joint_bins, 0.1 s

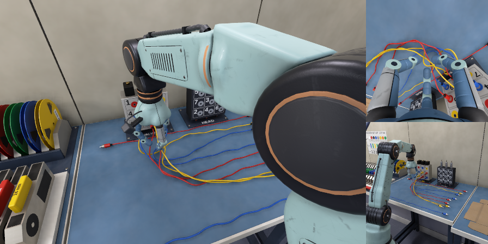R joints -18 10 81 -4 77 6, 469 139 111, -1 0 -100, 98 22 -1, 24, tips 0 -21 146, 17 10 146, -17 10 146. Torso joints 107. Base. Head -18 38. Camera 76 183 488, 75 -24 -62, -31 -95 0

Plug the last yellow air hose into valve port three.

129 129 127 128 127 127 47 128 128 128 128 128 128 128 128 128 128 128 128 128 128 128
